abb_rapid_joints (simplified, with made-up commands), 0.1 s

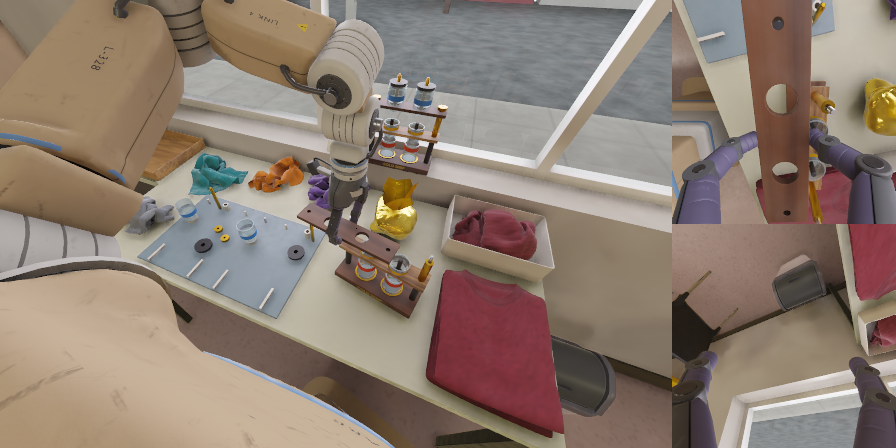R joints -25 133 37 103 -67 16 61, 461 -431 371, 40 -10 -91, 26 97 0, 126, tips 0 -74 146, 0 74 147. L joints 120 29 -117 109 -70 18 -10, 383 232 225, 0 0 -100, 100 4 0, 43, tips 0 30 146, 0 -30 146. Torso joints 437. Base. Head 36 48. Camera 91 45 626, 54 39 -74, 59 -81 0
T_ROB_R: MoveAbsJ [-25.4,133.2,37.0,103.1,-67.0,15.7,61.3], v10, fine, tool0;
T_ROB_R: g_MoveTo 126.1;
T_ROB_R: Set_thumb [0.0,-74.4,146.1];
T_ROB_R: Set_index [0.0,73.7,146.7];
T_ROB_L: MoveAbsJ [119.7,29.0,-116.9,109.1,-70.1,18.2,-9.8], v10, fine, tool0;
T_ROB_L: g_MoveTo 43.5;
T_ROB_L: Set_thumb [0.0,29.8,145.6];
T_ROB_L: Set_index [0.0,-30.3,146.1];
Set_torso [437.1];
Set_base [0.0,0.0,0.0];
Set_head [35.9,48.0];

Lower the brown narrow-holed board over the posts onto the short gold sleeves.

T_ROB_R: MoveAbsJ [-25.4,133.2,37.0,103.1,-66.9,15.8,61.3], v10, fine, tool0;
T_ROB_R: Set_index [0.0,73.6,146.8];
T_ROB_L: MoveAbsJ [119.9,25.6,-115.9,105.7,-70.1,20.1,-10.4], v150, fine, tool0;
T_ROB_L: g_MoveTo 28.6;
T_ROB_L: Set_thumb [0.0,7.6,138.7];
T_ROB_L: Set_index [0.0,1.9,135.1];
Set_base [0.0,-0.2,0.0];
Set_head [35.8,48.0];
